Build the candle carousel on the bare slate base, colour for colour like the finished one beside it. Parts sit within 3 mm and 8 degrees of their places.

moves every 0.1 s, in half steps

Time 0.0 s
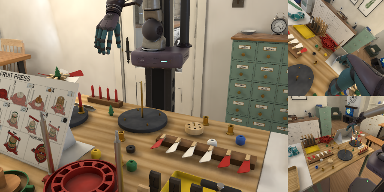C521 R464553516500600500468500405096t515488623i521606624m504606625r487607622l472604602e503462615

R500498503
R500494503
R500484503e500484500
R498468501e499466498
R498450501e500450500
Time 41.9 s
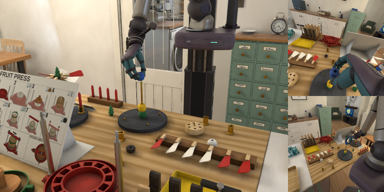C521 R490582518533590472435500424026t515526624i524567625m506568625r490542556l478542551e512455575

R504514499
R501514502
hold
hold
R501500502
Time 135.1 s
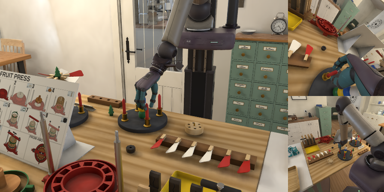C521 R497607498498600499420498439022t515529624i524565625m506566625r490541560l478540554e546473524

R523460499500496500500t500494500i500506501m501505500r500501504l500500503
R552478490500488500500t500482500i500517500m501517500r500500502l500500502
R583494483500480500500t500471500i500528500m500527500r500500502l500500502
R609508480500474497500t500472500i500527500m500528500l501499502
R622516476500472497500r500499501
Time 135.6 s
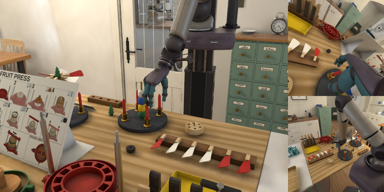C521 R509603496498600499426498432073t515503625i524592626m506591626r490541564l478539559e554468526

R628522477500472497500i500507499r500499501
R627528475502472499500r500499501
R624538478502472499500
R612548480502474499500r500500501
R586556484500480497500
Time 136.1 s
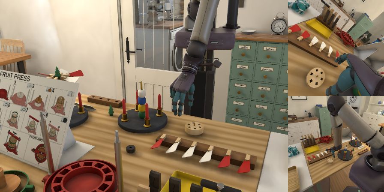C521 R536610491500600500442499419089t515495624i524599625m506599625r490540566l479539559e569473522

R557556490500486497500
R529546496
R511532501
hold
R500506503
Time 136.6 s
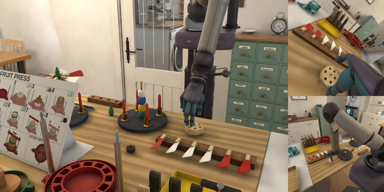C521 R544619489501600500447500415089t515495624i524599625m506599625r490540566l479539559e572481518

hold
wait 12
R497498503
hold
hold
hold
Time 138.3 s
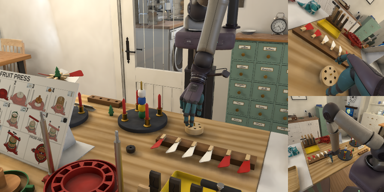C521 R543619489501600500447500415089t515495624i524599625m506599625r490540566l479539559e572481517

R498512501
R498528501t500505500i500495500m500495500
R498544501
R498548501
R498542501t500506501i500497501m500497500r500500499
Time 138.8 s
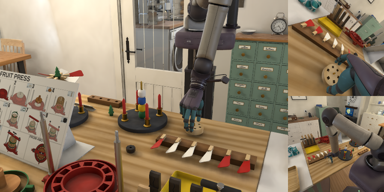C521 R543626489501600500447500415079t515500624i524594625m506595625r490540566l479539559e572487514

R498532504t500501500i499500500m500499500r499500500
hold
Ri500501500
Rt500498500
R498500501501500502500t500505500i500494500m500494500r501500500
Rt500511500i500489500m500488500
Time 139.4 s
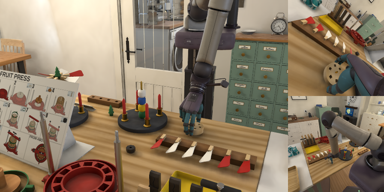C521 R543629489501600500447500415077t515501625i524593626m506593625r490540566l479539559e571491513

Ri500489500
Rt500503500i500499500m500499500
Rt501511500i500498500m500498499r500500498l500501498
R500498503t501520499i499494500m500494499r500500497l501500497
R500496503t501522499i499491500m500491499
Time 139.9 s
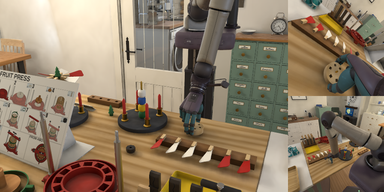C521 R543629489500600501447500415065t515507625i524588625m506587625r490540564l479539558e572491513

R500482503t501522498i499487499m500488498r500500497l501500497
R498464501m500487498r500500497
R495430504l500500498
R490402506r499500497l500500498e501408547
R478382514e493388562
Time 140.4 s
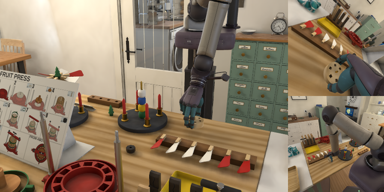C521 R543620490500600500447500415064t515507625i524586625m506586625r491540560l479539554e572482517

R464376523t501523498r500501497l500501498
R445384534
R426396543
R408416553r499501498l500501499
R399428558
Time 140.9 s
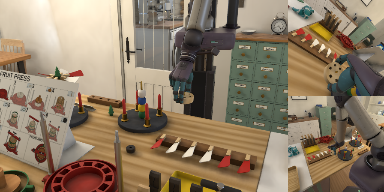C521 R531596496500600500447500415064t515507625i524586625m506586625r490541557l479540552e562460533

R393436563500498500500
R393438563m500489499r500502499l500501499
R392440564500496500500
R392440564500494500500
R393444563499494498500
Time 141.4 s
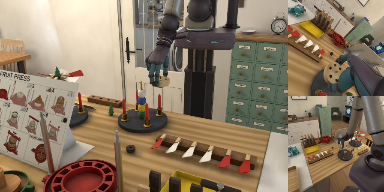C521 R508584509500600500449500414064t515507625i524586625m506586625r490543556l478542551e542449552

R398448559500494500500
R414464550500494500500
R435480538
R463500524
R482510513
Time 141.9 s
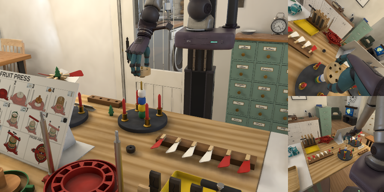C521 R491577518500600500452500412064t515507625i524586625m506586626r490543556l478542551e528446570

R497512505
hold
hold
hold
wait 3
R503498500
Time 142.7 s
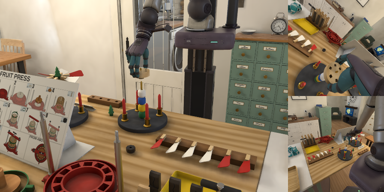C521 R491579518500600500452500412064t515507625i524586625m506586626r490543556l478542551e527447569

hold
hold
hold
R501506502
R500514500
R500520500
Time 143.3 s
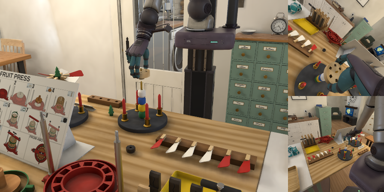C521 R491580518500600500452500412064t515507625i524586625m506586626r490543556l478542551e527447568

R501520502
R501516502e498512476
R501512502
R501508502
hold
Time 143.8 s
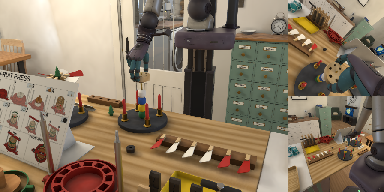C521 R491583518500600500452500412064t515507625i524586625m506586626r490543556l478542551e526449563

hold
hold
R501506502
R501514502500498500500
R501520502501498502500
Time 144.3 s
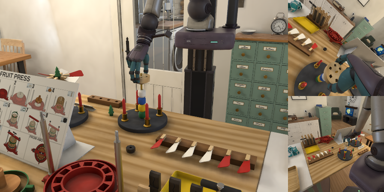C521 R491585518500600500452500412064t515507625i524586625m506586626r490543556l478542551e526450562

R501522502503498500500
R501520502
R501518502t501517499i499491500m500492499
R501512502500498500500t500506500i500497500m500497500
Rt500499500i500501500m500501500
